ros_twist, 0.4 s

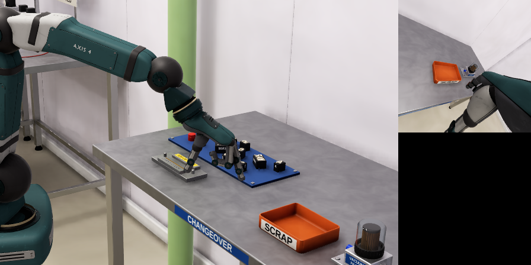R 501 -193 171, -2 4 -100, 88 -47 -4, 72, tips 15 -12 123, 16 105 124, 6 44 74. Camera 161 -1451 736, 22 91 -34, 97 -23 2

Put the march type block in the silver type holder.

twist: {linear: {x: 0.037, y: 0.261, z: 0.000}, angular: {x: 0.09, y: 0.02, z: 0.41}}
gripper: {position: 0.072}
thumb: {thumb_x: 0.000, thumb_y: 0.000, thumb_z: 0.000}
index: {index_x: 0.000, index_y: 0.000, index_z: 0.000}
middle: {middle_x: 0.000, middle_y: 0.000, middle_z: 0.000}
